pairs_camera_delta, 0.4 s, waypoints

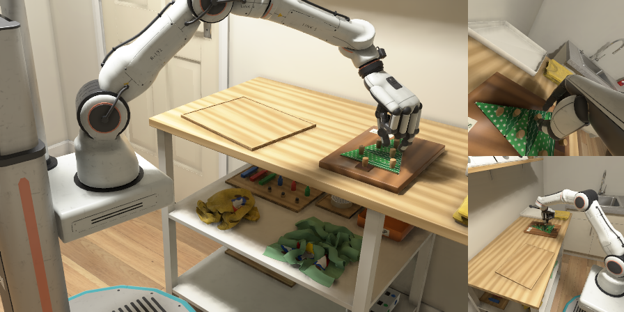R 426 -36 1378, 0 91 42, 71 30 -63, 9, tips 21 45 176, 22 90 178, 9 60 103, -14 57 92, -30 55 83. Camera 639, 1 -90 -44

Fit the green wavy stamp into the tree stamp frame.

position x=-21 y=-26 z=-65 rotation rx=+0.7 ry=-0.1 rz=+0.3 grip=+1 thumb thumb_x=+0 thumb_y=+0 thumb_z=+0 index index_x=+0 index_y=+0 index_z=+0 middle middle_x=+0 middle_y=+1 middle_z=+3 ring ring_x=+0 ring_y=+0 ring_z=+1 little little_x=+0 little_y=+0 little_z=+1
